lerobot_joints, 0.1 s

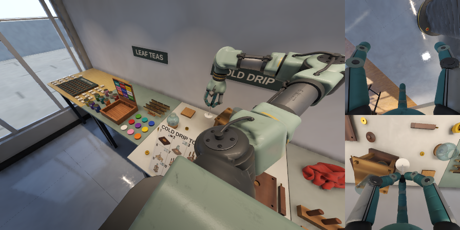R joints 65 121 -70 111 133 -102 50, 164 -617 300, -1 0 -100, 89 -46 -1, 9, tips 0 -13 146, 11 6 147, -11 6 147. L joints 110 25 68 127 33 109 79, 95 538 373, 0 0 -100, 0 -100 0, 142, tips 0 82 147, 71 -41 147, -71 -41 147. Torso joints 416. Base. Head -57 43. Camera 68 -70 696, 40 -61 -69, -84 -55 0
{"right_j1.pos": 65.0, "right_j2.pos": 121.1, "right_j3.pos": -69.8, "right_j4.pos": 110.5, "right_j5.pos": 133.1, "right_j6.pos": -102.3, "right_j7.pos": 50.3, "right_grip.pos": 7, "right_thumb_x.pos": 0.0, "right_thumb_y.pos": -12.8, "right_thumb_z.pos": 146.4, "right_index_x.pos": 11.2, "right_index_y.pos": 6.3, "right_index_z.pos": 146.6, "right_middle_x.pos": -10.8, "right_middle_y.pos": 5.8, "right_middle_z.pos": 147.0, "left_j1.pos": 109.8, "left_j2.pos": 25.5, "left_j3.pos": 67.7, "left_j4.pos": 126.7, "left_j5.pos": 32.8, "left_j6.pos": 109.0, "left_j7.pos": 79.3, "left_grip.pos": 100, "left_thumb_x.pos": 0.0, "left_thumb_y.pos": 82.0, "left_thumb_z.pos": 146.6, "left_index_x.pos": 71.1, "left_index_y.pos": -41.1, "left_index_z.pos": 146.5, "left_middle_x.pos": -71.1, "left_middle_y.pos": -41.0, "left_middle_z.pos": 146.5, "t1.pos": 416.3, "forward.pos": 0.0, "left.pos": 0.0, "turn_left.pos": 0.0, "pan.pos": -56.8, "tilt.pos": 43.2}

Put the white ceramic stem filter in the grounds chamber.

{"right_j1.pos": 59.8, "right_j2.pos": 128.2, "right_j3.pos": -64.2, "right_j4.pos": 103.3, "right_j5.pos": 141.5, "right_j6.pos": -106.8, "right_j7.pos": 54.1, "right_grip.pos": 0, "right_thumb_x.pos": 0.0, "right_thumb_y.pos": -7.0, "right_thumb_z.pos": 143.6, "right_index_x.pos": 4.6, "right_index_y.pos": 2.7, "right_index_z.pos": 143.4, "right_middle_x.pos": -3.8, "right_middle_y.pos": 1.3, "right_middle_z.pos": 143.3, "left_j1.pos": 109.8, "left_j2.pos": 25.5, "left_j3.pos": 67.7, "left_j4.pos": 126.7, "left_j5.pos": 32.8, "left_j6.pos": 109.0, "left_j7.pos": 79.3, "left_grip.pos": 100, "left_thumb_x.pos": 0.0, "left_thumb_y.pos": 82.0, "left_thumb_z.pos": 146.6, "left_index_x.pos": 71.1, "left_index_y.pos": -41.1, "left_index_z.pos": 146.5, "left_middle_x.pos": -71.1, "left_middle_y.pos": -41.0, "left_middle_z.pos": 146.5, "t1.pos": 416.7, "forward.pos": 0.1, "left.pos": 0.1, "turn_left.pos": 0.0, "pan.pos": -56.7, "tilt.pos": 43.2}
